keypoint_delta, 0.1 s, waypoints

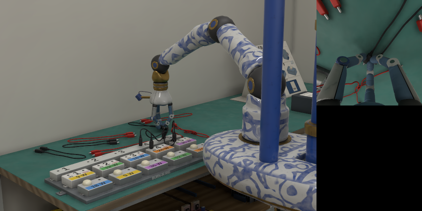R 1 571 1962, 0 100 0, 63 0 78, 7, tips 0 -16 146, 6 7 143, -7 7 143. Base. Camera 599, 0 24 97, 100 2 0

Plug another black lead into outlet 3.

R495490470516500501484500499t500514493i492492494m509492494 B500500500
